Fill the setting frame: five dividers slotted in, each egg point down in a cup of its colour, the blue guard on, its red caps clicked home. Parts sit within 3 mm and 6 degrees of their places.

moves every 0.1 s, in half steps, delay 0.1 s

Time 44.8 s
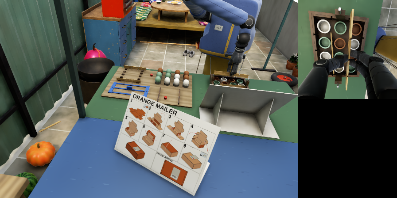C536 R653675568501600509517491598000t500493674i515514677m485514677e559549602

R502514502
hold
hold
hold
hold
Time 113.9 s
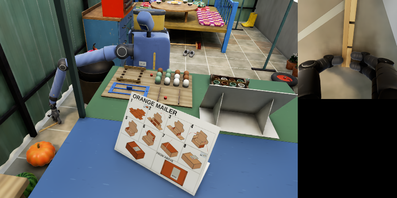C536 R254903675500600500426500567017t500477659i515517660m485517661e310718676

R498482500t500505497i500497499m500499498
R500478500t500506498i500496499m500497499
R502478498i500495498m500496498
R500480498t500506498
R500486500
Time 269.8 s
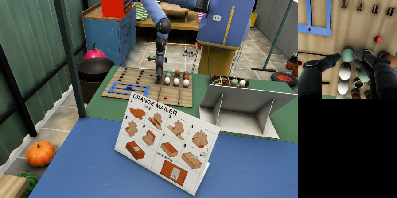C536 R523683566500600500508500600036t500470676i515529678m485528678e488553660

Rt500505500i500495500m500494500
Rt500499500i500501500m500494500
Rt500499500i500501500m500494500
Rt500505499i500496499m500497499
Rt500511497i500493498m500496498
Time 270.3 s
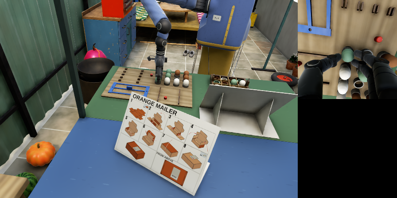C536 R523683566500600500508500600031t500471677i515528678m485522679e488553660

Rt500509498i500494499m500498498
R504488501m500496498
R504474501t500508497i500493498m500494498e501486504
R504450501t500508497e503474509
R504426501e504466513
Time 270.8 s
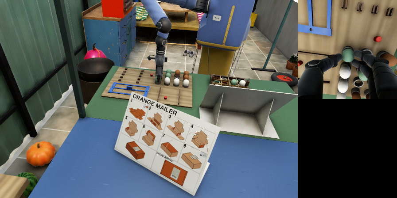C536 R524680566500600500508500600029t500474676i515527678m485522678e489550661

R518410499t500509498i500492498m500493498e506460513
R544408502t500510497i500491497e514456502
R575422499t500511496i500490497m500492497e521460485
R598448497t500512496m500491497e524474470
R612472497e526486458
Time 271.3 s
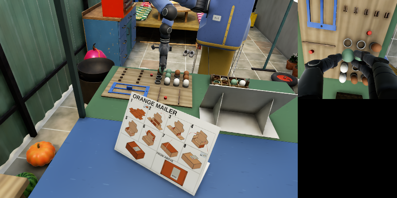C536 R531661566500600499508501600028t500474676i515527678m485522678e491540662

R616488498e529492452
R616496498e531496449
R618498498e534498445
R618496498e537498441
R618496498e539500440
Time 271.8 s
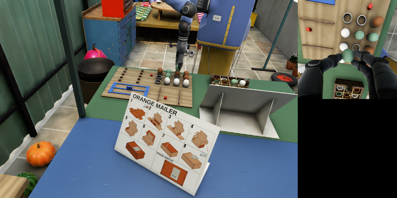C536 R561658566499600500508500600028t500474676i515527678m485522678e500537649

R618498498e543500439
R620500501e547502439
R618498498e552500438
R618496498e556502437
R618496498e560504435
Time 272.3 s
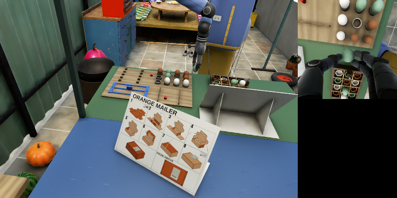C536 R591658566499600500508500600028t500474676i515527678m485522678e514535632

R618498500e564504438
R614500500e565504440
R610504499e565508442
R594514498e556516449
R571526500e542524459
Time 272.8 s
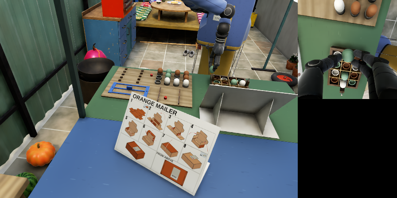C536 R620659565500600500508500600028t500474676i515527678m485522678e532535615

R542530501e523526472
R520526502t500509497i500491497m500493498e505524485
R506516501t500508498i500492498m500494498e495516495
Re496508499
hold
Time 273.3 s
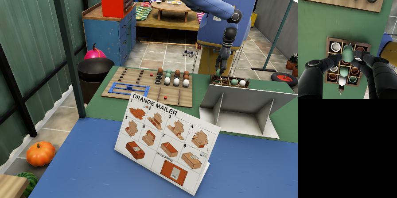C536 R630665566500600500508500600028t500474677i515527678m485522678e539540608

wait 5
R502498500
hold
hold
hold
R504508503
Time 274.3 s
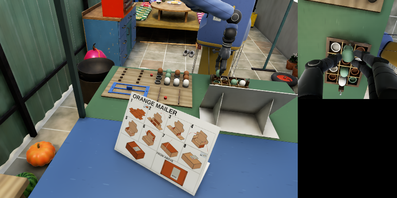C536 R630665565500600500508500600028t500473677i515527678m485522678e539539608

R506522503
R506538503
R504548501
R504548503
R502544502
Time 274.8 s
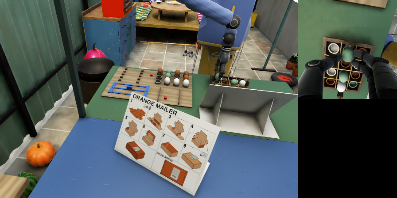C536 R631674566500600500508500600028t500473677i515527678m485522678e540545606

R502532502t500509497
R502520500m500495499
R504508501
hold
Rm500494498
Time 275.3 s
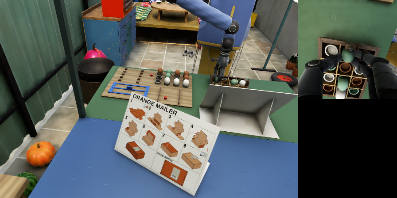C536 R631681566500600500508500600028t500474676i515527678m485522678e540551604

Rt500508498
Rt500506498i500494498m500496498
Rt500502500i500498500m500499500
Rt500499500i500501500m500501500
Rt500498500i500502500m500502500
R502494502t500497500i500503500m500504500
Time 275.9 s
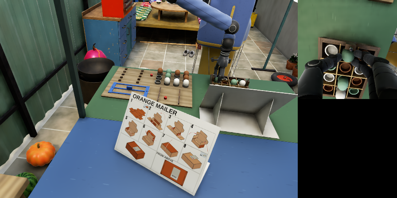C536 R631681566500600500508500600031t500472677i515528678m485523678e540550604

R502482502t500496500i500504500m500505500e497486506
R502466502t500494500i500506500m500509500e496476510
R495448505t500496500i500503500m500507500e489466518
R480436509e474462530
R449440522e449464548
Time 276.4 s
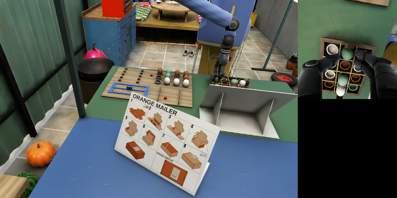C536 R630675566500600500508500600043t500467677i515533678m485531678e539546606

R421460535e424476564
R405478542e414488572
R401492543e416496575
R401496543e417502577
R403498544e421504579
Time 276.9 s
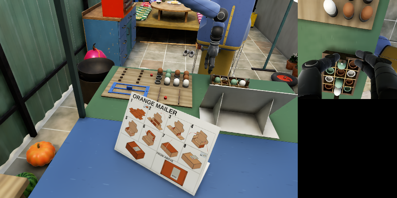C536 R607666575501600499508501600044t500466677i515533678m485533678e517539626

R403498544e425504582
R401498543e426506586
R401498543e429510589
R403500544e433512592
R408504541e440514589
